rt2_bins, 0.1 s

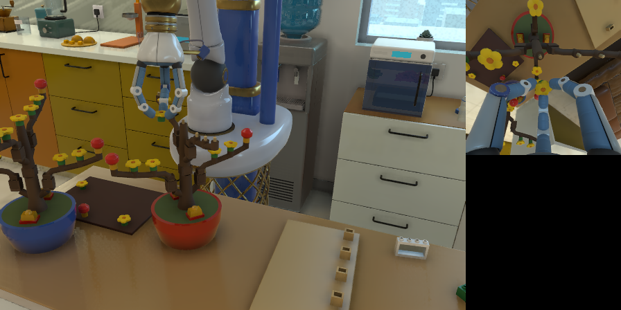R 520 119 308, 19 5 -98, 91 37 19, 23, tips 0 -21 146, 17 10 146, -16 9 145. Base. Camera 1198 559 585, -84 -35 -42, -39 92 1

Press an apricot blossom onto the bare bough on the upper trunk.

0 128 143 130 129 128 127 240 128 128 128 128 128 128 128 128 128 128 128 128
